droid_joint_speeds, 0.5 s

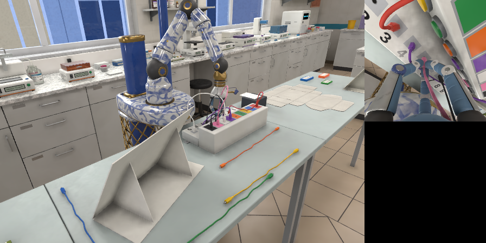R joints -85 31 -47 134 36 30 76, 303 203 87, 4 -8 -100, 41 -91 9, 4, tips 0 -13 148, 6 4 147, -9 4 147. Torso joints 583. Base. Camera 1073 -686 593, -70 58 -42, 65 76 -4

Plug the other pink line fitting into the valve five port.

[0.00, 0.00, -0.01, -0.01, -0.01, 0.01, 0.00, 1.00, 0.000, 0.019, -0.008, -0.015, -0.009, -0.006, 0.016, -0.004, -0.008, 0.000, 0.000, 0.000, 0.000]
